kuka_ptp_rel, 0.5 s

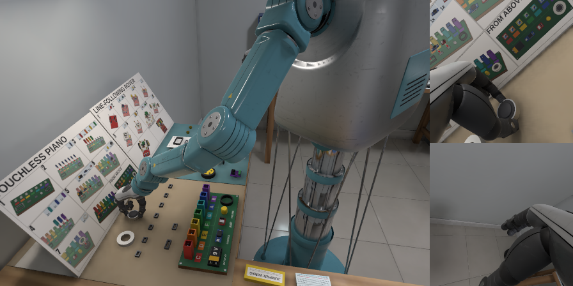R joints 64 36 -78 94 35 -68 64, 543 -165 255, 0 0 -100, 100 0 0, 96, tips 15 -12 123, 21 106 124, 4 106 125. L joints -16 47 -5 69 17 -26 56, 288 595 18, 0 0 -100, -75 -66 0, 18, tips 15 -24 124, 15 -70 125, 6 -44 65. Torso joints 494. Base. Camera -376 774 668, 67 -52 -53, -62 -78 -2

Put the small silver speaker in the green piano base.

R: PTP_REL {A1 0.01, A2 -0.06, A3 -0.01, A4 -0.10, A5 0.01, A6 0.02, A7 -0.03}
L: PTP_REL {A1 -17.74, A2 -6.14, A3 11.46, A4 26.85, A5 -12.02, A6 -13.45, A7 7.57}
L: GRIP(3.0)
L: SET_thumb({thumb_x 0.9, thumb_y 0.0, thumb_z 0.0})
L: SET_middle({middle_x 0.0, middle_y -1.1, middle_z -2.3})
